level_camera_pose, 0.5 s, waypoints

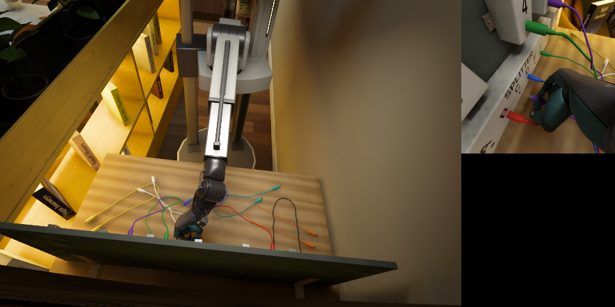R -64 850 217, 20 83 -51, -96 27 6, 0, tips 17 36 105, 19 56 103, 7 33 70, -8 29 64, -17 31 56. Base. Camera 899, 8 81 58, 100 -9 0
R484713304520583449404527506000t500500500i500500500m500500500r500500500l500500500 B500500500

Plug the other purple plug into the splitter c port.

R483712301519583448404527508000t504523483i505481485r500500499l500500501
